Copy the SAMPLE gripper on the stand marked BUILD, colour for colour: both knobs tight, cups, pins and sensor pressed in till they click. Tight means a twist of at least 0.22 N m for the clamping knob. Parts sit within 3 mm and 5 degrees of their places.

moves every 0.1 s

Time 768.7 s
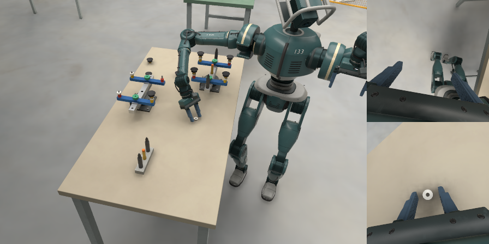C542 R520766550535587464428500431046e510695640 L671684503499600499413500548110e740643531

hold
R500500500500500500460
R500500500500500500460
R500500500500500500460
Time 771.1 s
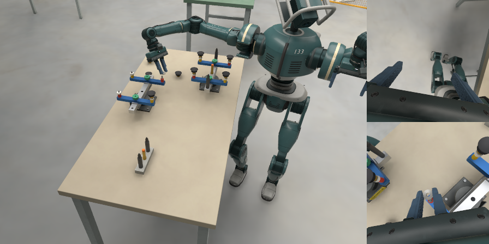C542 R475725602535586463428500431020e520685661 L671684503499600499413500548110e740643531

R476503528
R484503518
R493502508
hold
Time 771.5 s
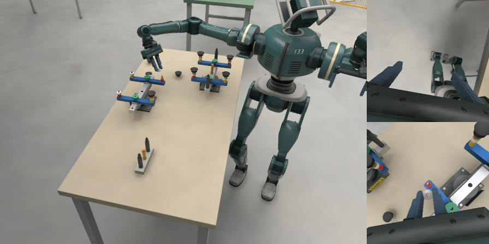C542 R470726608535586464428500430020e518685659 L671684503499600499413500548110e740643531

hold
hold
R506502492
R512504485
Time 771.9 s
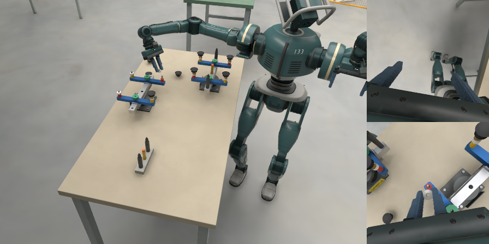C542 R471727606535587464428500430020e519685659 L671684503499600499413500548110e740643531

R512505486
R507506492
R503507496
R501507498
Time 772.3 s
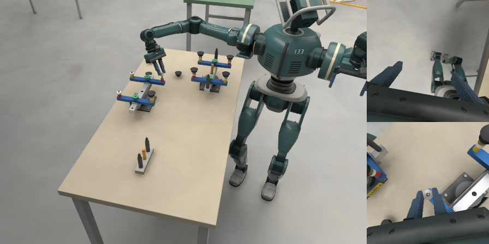C542 R474730603535587464428500430020e519685661 L671684503499600499413500548110e740643531

R500508500
R500510500
R500513500
R500514500
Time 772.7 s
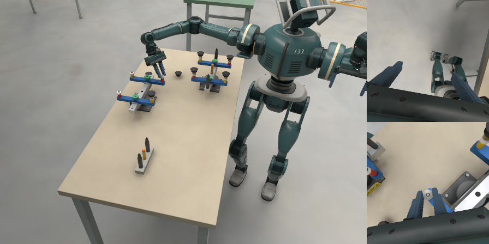C542 R474734603535587464428500431020e519685661 L671684503499600499413500548110e740643531

R500509500
R500504500
hold
hold
R500501500500500500540
